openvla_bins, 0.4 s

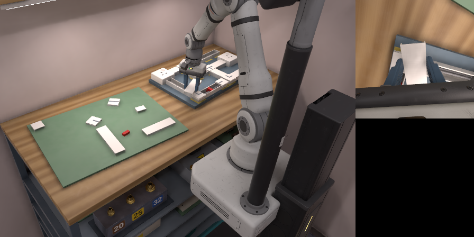R 62 -143 1461, -4 80 60, -92 -26 29, 42. Base. Camera 1744, 4 -79 -61

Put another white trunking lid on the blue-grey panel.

178 116 156 127 176 165 75 128 128 128
